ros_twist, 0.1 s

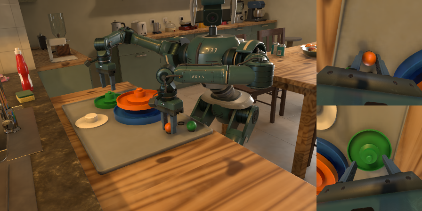R 454 -327 93, 0 0 -100, 1 -100 0, 74. L 499 133 25, 0 0 -100, -7 -100 0, 36. Base. Camera 1079 711 454, -63 -68 -38, -71 70 -7

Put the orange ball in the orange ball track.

right_twist: {linear: {x: 0.000, y: 0.000, z: 0.000}, angular: {x: 0.00, y: 0.00, z: 0.00}}
right_gripper: {position: 0.074}
left_twist: {linear: {x: -0.006, y: -0.008, z: 0.070}, angular: {x: 0.00, y: 0.00, z: 0.00}}
left_gripper: {position: 0.031}
cmd_vel: {linear: {x: 0.000, y: 0.000}, angular: {z: 0.00}}
